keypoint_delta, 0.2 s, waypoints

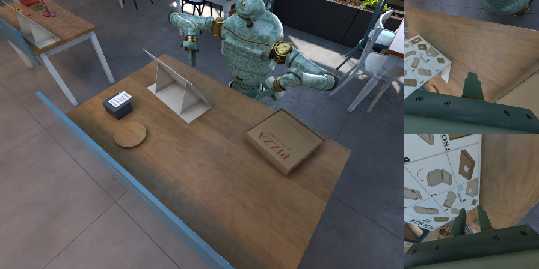R -57 762 1106, 5 70 -71, 50 60 62, 26. L 309 777 831, -53 81 25, 63 57 -52, 0. Base. Camera 924, 0 80 60, 100 0 0

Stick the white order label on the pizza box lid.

R501500500497500501497500501 L500500500500499502500499502 B510384498
